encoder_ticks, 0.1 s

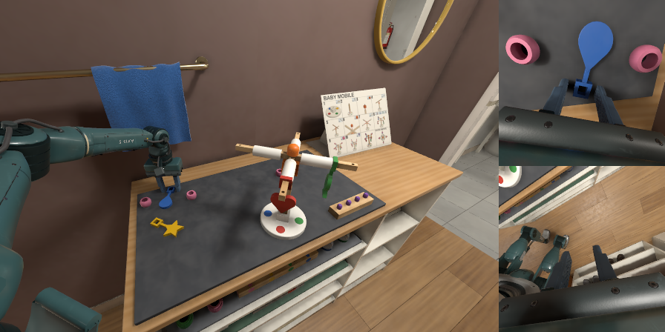R joints 135 60 -107 105 -63 101 15, 401 -286 1158, 7 5 -100, 50 -86 -1, 36. L joints 98 56 -122 65 -75 69 -152, 519 478 866, 0 1 -100, -40 92 1, 44. Torso joints 382. Base. Head 19 34. Camera 113 29 1328, 78 27 -56, 33 -94 0
3590,2730,825,3246,1326,3199,2222,36,3167,2690,657,2785,1196,2838,318,44,382,0,0,2048,2267,2438

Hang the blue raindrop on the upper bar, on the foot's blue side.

3590,2730,825,3246,1326,3199,2222,36,3166,2692,660,2784,1200,2837,313,4,382,0,0,2048,2266,2438
